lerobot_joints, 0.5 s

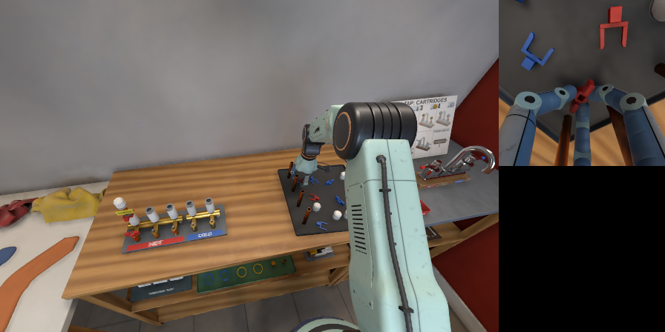R joints 13 46 82 2 48 -125, 562 -136 901, -1 0 -100, -35 93 1, 12, tips 0 -16 146, 12 8 146, -10 7 145. Torso joints 306. Base. Head -11 45. Camera 50 195 1561, 69 -13 -71, -18 -98 0
{"j1.pos": 13.4, "j2.pos": 45.6, "j3.pos": 81.8, "j4.pos": 1.8, "j5.pos": 47.6, "j6.pos": -125.3, "grip.pos": 9, "thumb_x.pos": 0.0, "thumb_y.pos": -15.8, "thumb_z.pos": 146.4, "index_x.pos": 12.3, "index_y.pos": 8.1, "index_z.pos": 145.8, "middle_x.pos": -9.7, "middle_y.pos": 6.7, "middle_z.pos": 145.1, "t1.pos": 305.5, "forward.pos": 0.0, "left.pos": 0.0, "turn_left.pos": 0.0, "pan.pos": -10.6, "tilt.pos": 45.1}

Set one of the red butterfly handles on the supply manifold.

{"j1.pos": 11.8, "j2.pos": 36.4, "j3.pos": 82.8, "j4.pos": 1.4, "j5.pos": 55.7, "j6.pos": -118.9, "grip.pos": 0, "thumb_x.pos": 0.0, "thumb_y.pos": -4.4, "thumb_z.pos": 140.8, "index_x.pos": 2.2, "index_y.pos": -1.2, "index_z.pos": 139.8, "middle_x.pos": -1.7, "middle_y.pos": -1.3, "middle_z.pos": 140.1, "t1.pos": 305.6, "forward.pos": 0.1, "left.pos": 0.1, "turn_left.pos": 0.0, "pan.pos": -10.6, "tilt.pos": 45.1}
